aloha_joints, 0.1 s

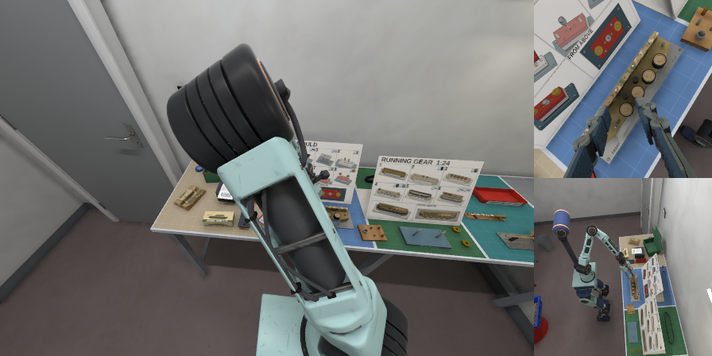R joints -62 36 -55 133 33 12 27, 456 6 144, 32 -30 -90, -66 -75 1, 41. Torso joints 410. Base. Head 6 46. Camera 0 143 747, 69 7 -72, 10 -100 0
[-1.090, 0.631, -0.953, 2.319, 0.576, 0.208, 0.476, 0.30, 0.410, 0.000, 0.000, 0.000, 0.099, 0.800]

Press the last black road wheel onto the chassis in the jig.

[-1.093, 0.633, -0.954, 2.318, 0.577, 0.207, 0.478, 0.30, 0.410, 0.000, 0.001, 0.000, 0.099, 0.800]
